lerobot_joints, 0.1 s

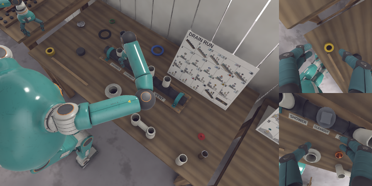R joints 100 63 -54 99 88 -101 122, 538 -187 143, 1 0 -100, 45 -89 0, 75, tips 0 -47 145, 12 46 146, -12 46 146. L joints 104 123 -76 124 -73 81 -4, 363 437 163, 0 -1 -100, 87 -50 0, 71, tips 0 45 145, 12 -44 146, -12 -44 147. Torso joints 354. Base. Camera 54 -629 1101, 36 28 -89, 62 -78 1
{"right_j1.pos": 100.0, "right_j2.pos": 62.6, "right_j3.pos": -53.7, "right_j4.pos": 99.2, "right_j5.pos": 88.3, "right_j6.pos": -101.2, "right_j7.pos": 121.9, "right_grip.pos": 60, "right_thumb_x.pos": 0.0, "right_thumb_y.pos": -46.8, "right_thumb_z.pos": 145.3, "right_index_x.pos": 11.5, "right_index_y.pos": 45.7, "right_index_z.pos": 146.3, "right_middle_x.pos": -11.5, "right_middle_y.pos": 45.7, "right_middle_z.pos": 146.3, "left_j1.pos": 104.1, "left_j2.pos": 122.9, "left_j3.pos": -76.4, "left_j4.pos": 124.0, "left_j5.pos": -72.9, "left_j6.pos": 81.0, "left_j7.pos": -4.1, "left_grip.pos": 57, "left_thumb_x.pos": 0.0, "left_thumb_y.pos": 44.5, "left_thumb_z.pos": 145.1, "left_index_x.pos": 11.5, "left_index_y.pos": -43.9, "left_index_z.pos": 146.3, "left_middle_x.pos": -11.5, "left_middle_y.pos": -44.0, "left_middle_z.pos": 146.5, "t1.pos": 353.6, "forward.pos": 0.0, "left.pos": 0.0, "turn_left.pos": 0.0}

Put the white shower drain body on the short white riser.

{"right_j1.pos": 95.7, "right_j2.pos": 67.8, "right_j3.pos": -52.4, "right_j4.pos": 112.1, "right_j5.pos": 90.1, "right_j6.pos": -99.4, "right_j7.pos": 114.3, "right_grip.pos": 60, "right_thumb_x.pos": 0.0, "right_thumb_y.pos": -47.2, "right_thumb_z.pos": 145.3, "right_index_x.pos": 11.5, "right_index_y.pos": 46.3, "right_index_z.pos": 146.3, "right_middle_x.pos": -11.5, "right_middle_y.pos": 46.4, "right_middle_z.pos": 146.2, "left_j1.pos": 104.1, "left_j2.pos": 122.8, "left_j3.pos": -76.5, "left_j4.pos": 124.0, "left_j5.pos": -73.0, "left_j6.pos": 81.0, "left_j7.pos": -4.0, "left_grip.pos": 57, "left_thumb_x.pos": 0.0, "left_thumb_y.pos": 44.8, "left_thumb_z.pos": 145.1, "left_index_x.pos": 11.5, "left_index_y.pos": -44.2, "left_index_z.pos": 146.2, "left_middle_x.pos": -11.5, "left_middle_y.pos": -44.3, "left_middle_z.pos": 146.5, "t1.pos": 353.9, "forward.pos": 0.0, "left.pos": 0.0, "turn_left.pos": 0.0}
